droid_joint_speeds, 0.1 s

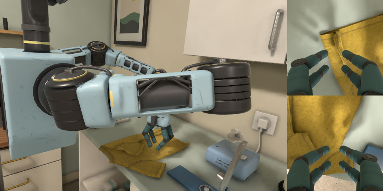R joints 104 44 -108 117 -85 78 -38, 407 -132 945, 0 0 -100, 33 -94 0, 19, tips 19 -19 130, 19 17 130, -19 16 130, -19 -17 130. L joints 106 7 -118 68 115 -73 125, 541 23 949, 1 0 -100, -31 -95 0, 28, tips 19 22 131, 19 -22 131, -19 -22 131, -19 22 131. Torso joints 695. Base. Camera -47 -575 1288, 62 74 -25, 78 -63 8

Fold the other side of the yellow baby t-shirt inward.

[0.00, 0.05, 0.01, -0.13, 0.04, 0.03, -0.09, 0.79, 0.000, 0.000, 0.000, 0.000, 0.000, 0.000, 0.000, 0.000, 0.000, 0.000, 0.000, 0.000, 0.10, 0.20, 0.04, 0.43, -0.12, 0.02, -0.29, 0.75, 0.000, 0.000, 0.000, 0.000, 0.000, 0.000, 0.000, 0.000, 0.000, 0.000, 0.000, 0.000, 0.000, 0.000, 0.000, 0.00]
